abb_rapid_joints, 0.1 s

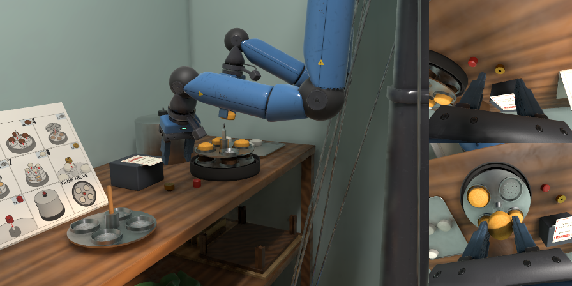R joints -12 -7 127 -1 -111 27, 395 -153 191, 15 2 -99, 26 96 6, 42. L joints -7 -3 106 16 -84 -42, 472 106 114, 27 -32 -91, 76 65 0, 52. Torso joints 786. Base. Camera 55 1144 398, 28 -94 -22, -96 -28 -4
T_ROB_R: MoveAbsJ [-11.7,-6.8,126.8,-0.6,-111.2,26.6], vmax, fine, tool0;
T_ROB_R: g_MoveTo 42.3;
T_ROB_L: MoveAbsJ [-6.7,-3.5,105.8,16.4,-83.8,-41.8], vmax, fine, tool0;
T_ROB_L: g_MoveTo 52.4;
Set_torso [785.7];
Set_base [0.0,0.0,0.0];

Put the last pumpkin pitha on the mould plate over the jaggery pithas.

T_ROB_R: MoveAbsJ [-18.7,-6.2,121.7,-0.4,-109.7,33.8], vmax, fine, tool0;
T_ROB_R: g_MoveTo 40.7;
T_ROB_L: MoveAbsJ [-6.7,-3.4,105.7,16.5,-83.8,-41.8], vmax, fine, tool0;
Set_base [0.0,0.1,0.0];
